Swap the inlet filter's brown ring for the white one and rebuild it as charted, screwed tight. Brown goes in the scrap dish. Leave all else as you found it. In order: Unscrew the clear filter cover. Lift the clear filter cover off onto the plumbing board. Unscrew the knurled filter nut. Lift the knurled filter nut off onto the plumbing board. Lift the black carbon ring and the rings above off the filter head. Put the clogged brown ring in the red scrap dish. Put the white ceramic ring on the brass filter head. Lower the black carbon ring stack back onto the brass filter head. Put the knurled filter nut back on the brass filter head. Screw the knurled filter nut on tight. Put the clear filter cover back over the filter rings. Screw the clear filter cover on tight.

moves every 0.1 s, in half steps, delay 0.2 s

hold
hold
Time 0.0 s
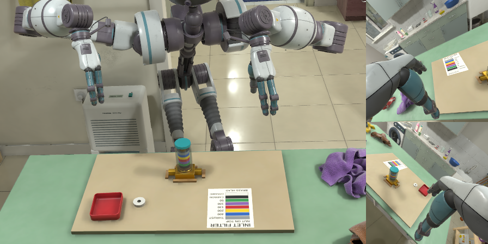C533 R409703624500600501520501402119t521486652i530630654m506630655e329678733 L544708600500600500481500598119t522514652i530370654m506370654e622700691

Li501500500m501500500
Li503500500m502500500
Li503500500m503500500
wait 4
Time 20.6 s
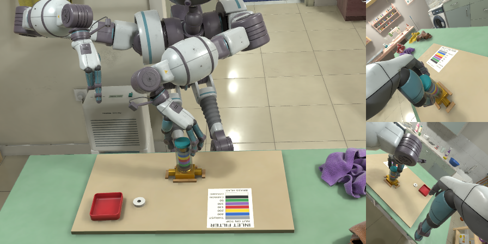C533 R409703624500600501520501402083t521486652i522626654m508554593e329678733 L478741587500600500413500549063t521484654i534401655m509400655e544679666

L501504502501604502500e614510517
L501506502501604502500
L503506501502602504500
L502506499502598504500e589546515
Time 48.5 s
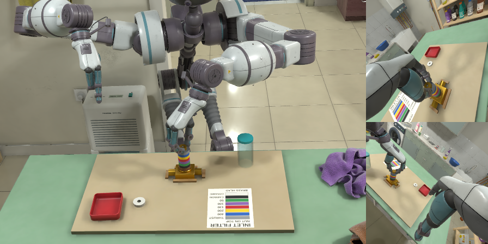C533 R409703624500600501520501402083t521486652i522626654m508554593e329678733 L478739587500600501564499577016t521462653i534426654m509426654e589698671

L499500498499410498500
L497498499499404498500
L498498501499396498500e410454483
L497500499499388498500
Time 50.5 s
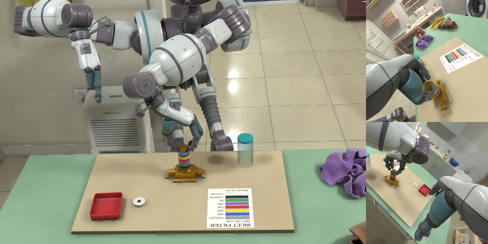C533 R409703625500600501520501402083t521486652i522626654m508554593e329678733 L478739587500600501400500507037t521470653i533412654m508414654e526672670

L499498498497604504500i500501501m500500501
L501498502499604503500e630534503
L501498502499604503500i500501500
L503500501501604502500e618534515
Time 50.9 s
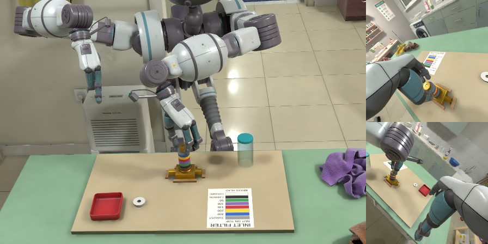C533 R409703624500600501520501402083t521486652i522626654m508554593e329678733 L478739587501600500432500573037t522471653i534413655m509413655e555680667

L502502499501606502500t500501501i500502500m500501500
L502502499502602504500t500497501i500503500m500503500e594542517
Re502496499 L502502499502596504500t500498500i500501500m500502500e574534516
L502498499500590504500i500501500e554532512
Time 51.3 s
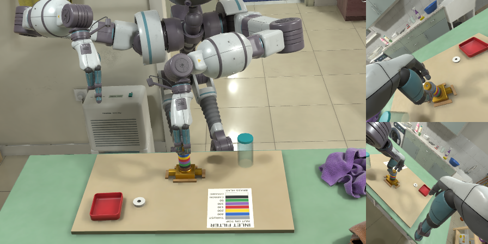C533 R409703624500600501520501402083t521486652i522626654m508554593e329678733 L478739587502600500500500600037t521471653i534415655m509414655e577686669

L500502500502586504500t500498500m500501500
L501500497502582504500
L501502497502580504500
L501502497502580504500
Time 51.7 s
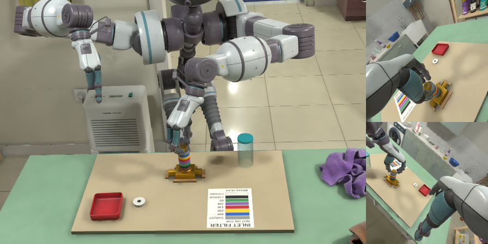C533 R409703625500600501520501402083t521486652i522626654m508554593e329678733 L478739587501600500559499581032t522468653i534416655m509416655e588693672

L502502499503582501500t500497500i500503500m500503500e463578478
L500502500503584501500t500495500i500505500m500505500e441578473
L499502498503586501500t499495500i500506500m500505500
L499502498503578501500t499495500i500506500m500505500
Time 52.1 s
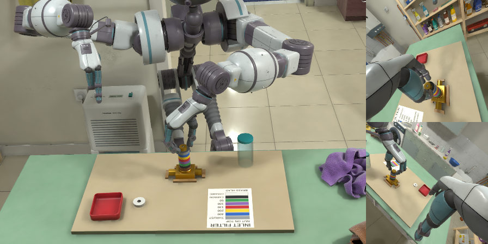C533 R409703624500600501520501402083t521486652i522626654m508554593e329678733 L478739587501600499593500535027t522466654i534418655m509418655e586707668

L498500501502564499500t499500500i500506500m500505500
L498502501502538499500i500506500m500505500
L498502501502516499500i500506500m500501500
Lt500496499i500502499m500501499
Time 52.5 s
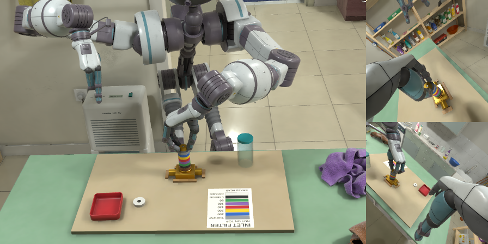C533 R409703624500600501520501402083t521486652i522626654m508554593e329678733 L478739587500600499599500486019t521464654i534425655m509424655e572714663

Lt501490498i499502499m500503499
Lt502486497i499504498m500505498
L500500500t502484496i499506498m500507498
L500500500500494500500i499507498
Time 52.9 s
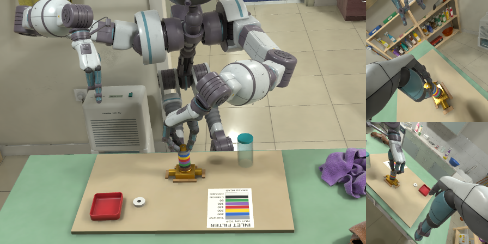C533 R409703624500600501520501402083t521486652i522626654m508554593e329678733 L478739587500600500599500483017t521463654i534427655m509425655e569714663

L500500500500474500500m500507497
L500500500500452500500e554494512
L500500500500432500500e574476521
L500500500500420500500
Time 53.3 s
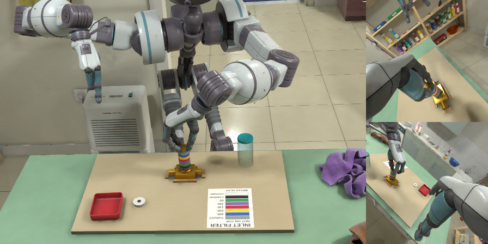C533 R409703624500600501520501402083t521486652i522626654m508554593e329678733 L478739587500600500600500495015t521463654i534428655m509427654e571715663

L501500502498416501500e567460524
L498500501498418501500
L498500501498420501500
L500500500498420501500
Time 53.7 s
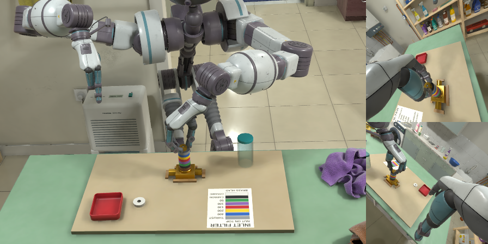C533 R409703624500600501520501402083t521486652i522626654m508554593e329678733 L478739587501600501588499548015t521462653i534428655m509426654e585709668

L500500500497418499500e499476503
L500500500497414499500
L498500501497410499500
L497498499499404498500e444452489
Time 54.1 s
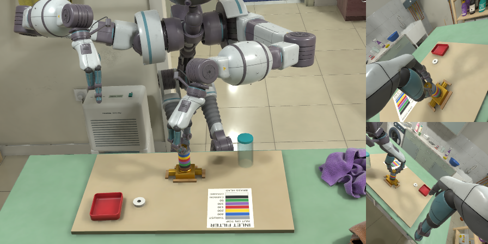C533 R409703625500600501520501402083t521486652i522626654m508554593e329678733 L478739587500600501547499588015t521462653i534428655m509426654e588701670

L497498499499400498500
L497498499498396496500e407462482
L499498498498394496500
L498498501500394496500e384472484
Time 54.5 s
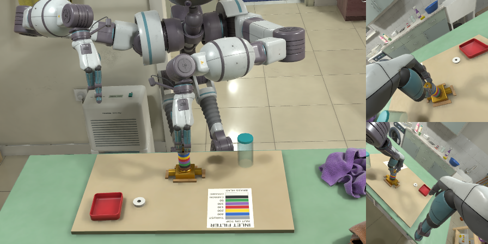C533 R409703624500600501520501402083t521486652i522626654m508554593e329678733 L478739587498600501481499598015t521462653i534428655m509426654e579694668

L498498501501394497500e376448494
L497498499500394496500t504485496i498507497m499506498e371458499
L498496501500394496500e373486498
L498500501503400496500t502492498i499504499m500504499e373480507
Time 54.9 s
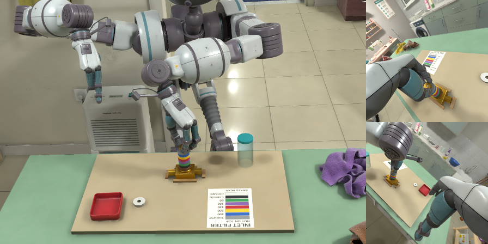C533 R409703624499600501520501402083t521486652i522626654m508554593e329678733 L478739587498600500419499558015t521462653i534428655m509426654e557687665

L500500500503410496500t500499500i500501500m501501500e375456521
L500498500501416497500t500501500i501500500m501500500e372452529
L498498501501428497500i500499500m500499500e382470531
L497498499499442498500t500500499i500499500m500499500e396484529
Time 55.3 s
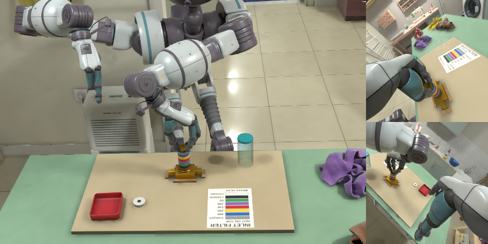C533 R409703624499600501520501402083t521486652i522626654m508554593e329678733 L478739587500600500400500494017t520464654i534427655m509426655e533681666

L497496499500480500500t500501500i500498500m500498500
L500496500500524500500t500504500i500495500m500495500
L503500501502566499500t501507500i500489499m500491499e574464498
L503500501500596500500t501507500i499488499m499488499e625474488
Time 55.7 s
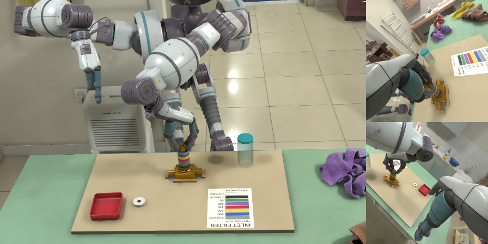C533 R408703624500600501520501402083t521486652i522626654m508554593e329678733 L478739587500600500406500466021t520465653i535425655m509423655e514676671

L500500500499612503500t501504500i499492500m500493500e656500479
L500498500499616503500t501500500i499498500m500499500e664530478
L499496498499616503500t500499500e658546483
L499498498499616503500i500501500m500501500
